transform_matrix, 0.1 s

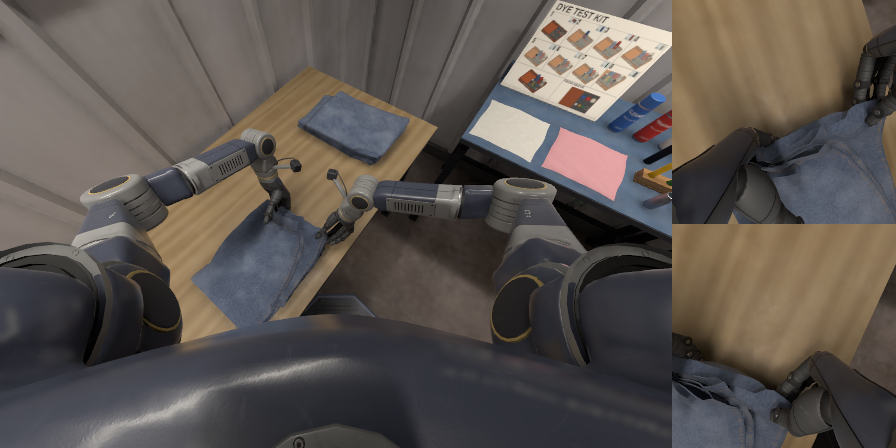R 352 47 872, -43 71 -56, 45 -37 -81, 6, tips 15 33 126, 22 53 126, 4 54 127, -13 48 122, -28 49 110. L 401 189 887, -81 17 -56, -50 30 82, 96, tips 15 12 123, 21 -106 124, 4 -106 126, -13 -107 121, -28 -105 102. Base. Head 0 66. Camera 94 0 1537, 41 0 -91, 0 -100 0
right matrix: 0.784 0.451 -0.427 0.352 0.600 -0.373 0.708 0.047 0.159 -0.811 -0.563 0.872; gripper: 0.006; thumb: 0.015 0.033 0.126; index: 0.022 0.053 0.126; middle: 0.004 0.054 0.127; ring: -0.013 0.048 0.122; little: -0.028 0.049 0.110
left matrix: -0.303 -0.496 -0.814 0.401 -0.940 0.297 0.170 0.189 0.157 0.816 -0.556 0.887; gripper: 0.096; thumb: 0.015 0.012 0.123; index: 0.021 -0.106 0.124; middle: 0.004 -0.106 0.126; ring: -0.013 -0.107 0.121; little: -0.028 -0.105 0.102
base: 0.000 0.000 0.000
head: 0.001 1.150

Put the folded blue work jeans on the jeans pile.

right matrix: 0.784 0.450 -0.427 0.352 0.600 -0.373 0.708 0.046 0.159 -0.811 -0.563 0.872; gripper: 0.000; thumb: 0.017 0.058 0.117; index: 0.020 0.039 0.121; middle: 0.004 0.045 0.122; ring: -0.013 0.047 0.122; little: -0.028 0.050 0.110
left matrix: -0.298 -0.493 -0.818 0.402 -0.942 0.290 0.168 0.189 0.154 0.820 -0.551 0.886; gripper: 0.089; thumb: 0.015 0.002 0.124; index: 0.021 -0.101 0.126; middle: 0.004 -0.101 0.126; ring: -0.013 -0.100 0.122; little: -0.028 -0.101 0.104
